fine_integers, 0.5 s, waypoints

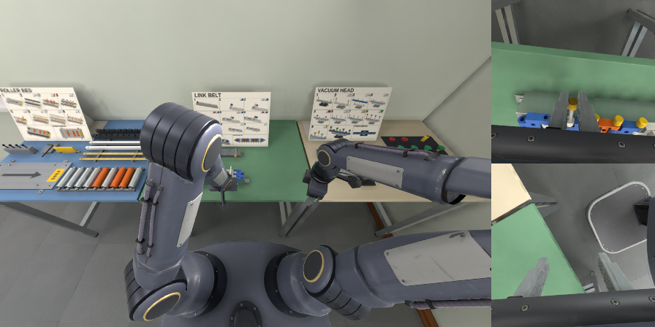R 321 -233 191, 0 0 -100, -93 37 0, 67. L 413 90 62, 35 1 -94, -2 100 0, 12. Base. Head 0 53. Camera 46 -1 740, 60 0 -80, 0 -100 0
32096,-23331,19103,17613,-25942,6,6664,41327,9001,6200,-295,27872,109,1172,0,0,0,-3,9252

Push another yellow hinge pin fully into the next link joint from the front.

32079,-23332,19107,17609,-25938,16,6664,42677,8964,6235,-293,27866,107,0,0,0,-3,26,9231
